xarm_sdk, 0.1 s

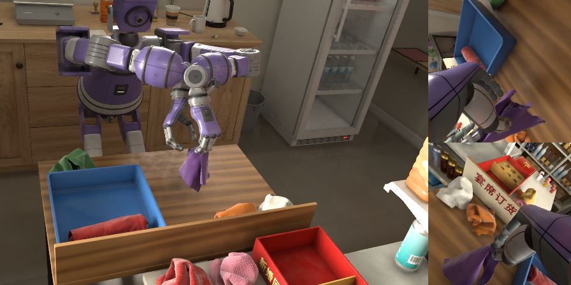R 612 122 205, -13 -3 -99, 97 20 -14, 0, tips 14 37 125, 22 50 126, 4 50 127, -12 47 122. L 523 100 171, 55 45 -70, -22 89 40, 41, tips 15 -19 124, 21 -75 126, 4 -75 125, -13 -77 122. Base. Camera 1634 -404 927, -75 41 -52, 39 91 16
right.set_servo_cartesian([612.1, 122.0, 204.5, -172.1, 0.0, 101.6])
right.set_gripper_position(0)
right.move_thumb(14.5, 36.6, 124.5)
right.move_index(22.1, 50.3, 125.7)
right.move_middle(4.0, 49.6, 126.5)
right.move_ring(-12.3, 46.6, 122.0)
left.set_servo_cartesian([522.7, 100.0, 170.8, 150.1, 36.1, 174.9])
left.set_gripper_position(367)
left.move_thumb(15.0, -18.7, 124.2)
left.move_index(20.6, -75.3, 125.8)
left.move_middle(4.1, -74.9, 125.0)
left.move_ring(-12.5, -76.5, 122.0)
base.move(0.0, 0.0, 0.0)

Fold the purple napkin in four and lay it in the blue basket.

right.set_servo_cartesian([611.8, 122.1, 202.8, -172.0, 0.0, 101.6])
right.set_gripper_position(4)
right.move_thumb(16.6, 55.7, 117.6)
right.move_index(20.2, 39.6, 120.8)
right.move_middle(4.6, 42.4, 122.8)
right.move_ring(-12.3, 46.5, 122.0)
left.set_servo_cartesian([531.3, 102.9, 161.8, 150.0, 36.0, 174.9])
left.set_gripper_position(369)
left.move_thumb(15.1, -18.5, 124.0)
left.move_middle(4.1, -75.2, 125.5)
left.move_ring(-12.6, -76.3, 121.9)
base.move(0.0, 0.1, 0.0)
